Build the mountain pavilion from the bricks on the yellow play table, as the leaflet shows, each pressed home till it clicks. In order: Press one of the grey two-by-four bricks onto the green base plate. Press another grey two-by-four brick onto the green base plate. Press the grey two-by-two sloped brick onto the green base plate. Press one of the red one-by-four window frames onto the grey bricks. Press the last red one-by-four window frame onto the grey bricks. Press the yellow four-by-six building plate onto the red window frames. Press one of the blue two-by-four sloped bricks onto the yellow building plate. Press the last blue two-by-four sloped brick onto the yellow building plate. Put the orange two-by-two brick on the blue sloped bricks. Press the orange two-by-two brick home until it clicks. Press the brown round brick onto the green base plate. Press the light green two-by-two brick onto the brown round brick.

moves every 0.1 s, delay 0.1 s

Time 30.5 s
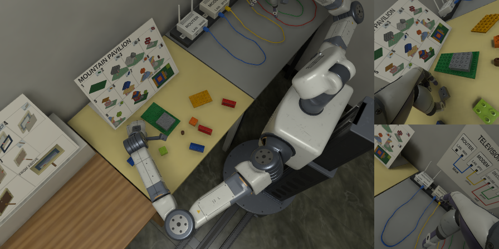C567 R583748491500600500416500555096t515488623i521606624m504606625r487607622l472604602e672746482 L454801363500600500519500402030t515484624i515423625m506457574r490460565l478461559e497751268

hold
L500506501
L499511501500501500500t500494500i500505500
L499512501
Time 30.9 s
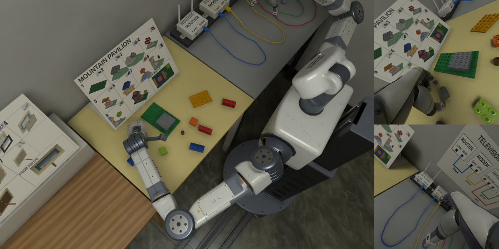C567 R583748491500600500416500555096t515488623i521606624m504606625r487607622l472604602e672746482 L454802363500600500519500402031t515485624i515421625m506457574r490460566l478461560e497751268

L500510500
L501506500t500496500i500504500
L500503500t500497500i500504500
Lt500497500i500504500
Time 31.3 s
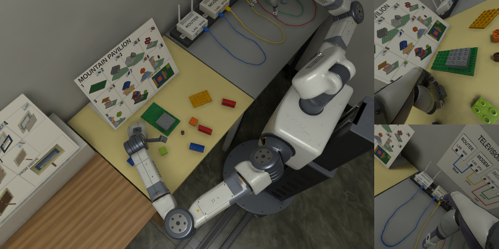C567 R583748491500600500416500555096t515488623i521606624m504606625r487607622l472604602e672746482 L454807363500600500518500402022t515479624i516427625m506457574r490460566l478461560e497752269

Lt500496500i500504500
Li500504500
Lt500496500i500504500
Lt500497499i500504499m500500499
Lt501490498i501510498m500500497r500500498l501499498
Lt501484496i502516496r500500497
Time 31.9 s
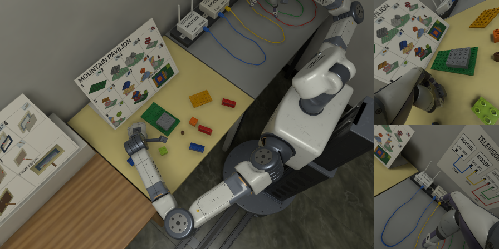C567 R583748491500600500416500555096t515488623i521606624m504606625r487607622l472604602e672746482 L454807363500600500518500402016t515475624i516432625m506457574r490460566l478461560e497753269

Li502516495m500500497r500500497l501500497
Lt501482495i502517495m500500497r500500497l500500497
Lm500500497r500500497
L500499500m500500497r500500497l500500498
